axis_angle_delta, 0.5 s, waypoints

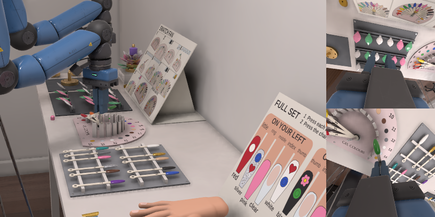R 391 -59 103, 0 -1 -100, 67 -74 1, 7. L 472 375 134, 1 0 -100, 0 -100 0, 31. Base. Camera 148 -1572 594, 26 92 -31, 96 -27 1

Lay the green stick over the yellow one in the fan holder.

right position: 3.4 14.9 -0.9; rotation: 0.02 0.01 1.00 22.1; gripper: 0.0
left position: 0.0 0.0 0.0
base: 0.0 0.0 0.0
